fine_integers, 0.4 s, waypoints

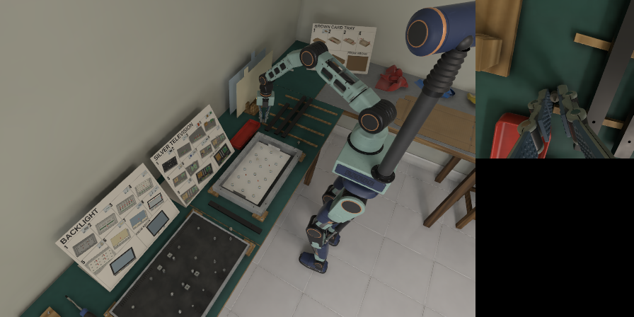R 601 -166 13, 0 0 -100, -86 -51 -1, 12. Base. Camera 15 1049 1226, 34 -55 -76, -84 -54 0
60131,-16610,1274,-27211,15602,-42,1177,0,0,0

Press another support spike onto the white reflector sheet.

59036,-15014,8525,-27275,15642,14,0,0,-21,0
